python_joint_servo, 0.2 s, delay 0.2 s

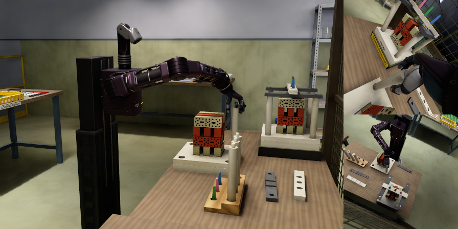R joints 109 5 -112 76 86 -48 48, 582 112 239, 1 0 -100, 87 50 0, 47, tips 12 9 104, 20 69 106, 5 69 105, -9 35 54, -18 33 49. Torso joints 644. Base. Camera 750 -1594 586, -27 94 -21, 96 28 0
arm.servo_j([1.909, 0.096, -1.955, 1.331, 1.510, -0.835, 0.831])
arm.gripper.move(0.047)
arm.move_thumb(0.012, 0.009, 0.104)
arm.move_index(0.020, 0.069, 0.106)
arm.move_middle(0.005, 0.069, 0.105)
arm.move_ring(-0.009, 0.035, 0.054)
arm.move_little(-0.018, 0.033, 0.049)
torso.move(0.644)
base.move(0.000, 0.000, 0.000)

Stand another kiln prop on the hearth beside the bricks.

arm.servo_j([2.004, 0.132, -1.891, 1.303, 1.628, -0.937, 0.739])
arm.move_thumb(0.012, 0.010, 0.104)
arm.move_index(0.020, 0.069, 0.105)
arm.move_ring(-0.009, 0.034, 0.055)
arm.move_little(-0.018, 0.032, 0.050)
